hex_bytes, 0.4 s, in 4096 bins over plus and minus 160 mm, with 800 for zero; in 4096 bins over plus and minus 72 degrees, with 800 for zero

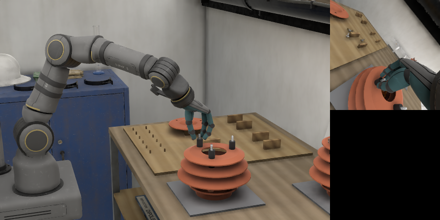R 84 466 1337, 0 100 0, 90 0 45, 16, tips 12 27 105, 18 55 107, 2 56 107. Base. Camera 628, 0 28 96, 100 1 0

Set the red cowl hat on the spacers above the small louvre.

7FE7FC7BD7FB7FF7FBA8380B7C58008158197FD8188007F3800800800
